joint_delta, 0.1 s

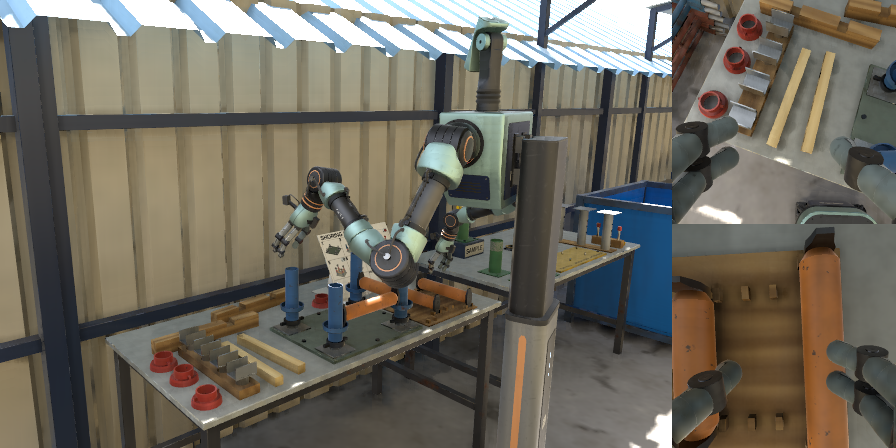R joints -17 49 80 48 -49 101, 389 -565 143, 31 -9 -95, -29 -96 0, 57, tips 0 -38 145, 12 37 147, -12 37 147. L joints 5 33 128 30 -96 110, 501 319 418, 52 0 -85, 0 -100 0, 62, tips 0 40 145, 12 -39 146, -12 -39 146. Torso joints 873. Base. Camera -409 1553 827, 51 -83 -22, -85 -52 1

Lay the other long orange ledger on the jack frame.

R518489395560563391501t500500500i500501500m500500499 L501500499500500500501t500500500i500500500m500500500 B500500500
